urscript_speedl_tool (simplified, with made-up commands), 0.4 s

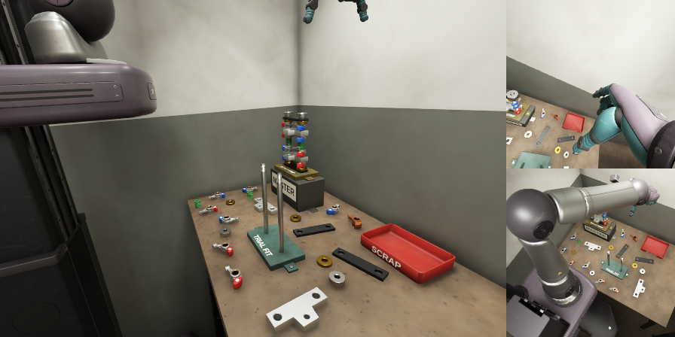R 171 -136 513, 0 100 9, 98 -2 20, 72, tips 15 -12 123, 15 105 124, 6 43 75, -10 40 66, -21 39 60. Base. Camera 372, -2 30 95, 100 6 0

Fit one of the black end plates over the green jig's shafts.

speedl(in_tool([0.046, 0.066, 0.249, -0.15, 0.31, 0.76]), a=5)
rq_move(64)
set_thumb([0.000, 0.000, 0.000])
set_index([0.000, 0.000, 0.000])
set_middle([0.000, 0.000, 0.000])
set_ring([0.000, 0.000, 0.000])
set_little([0.000, 0.000, 0.000])
set_base([0.000, 0.000, 0.000])
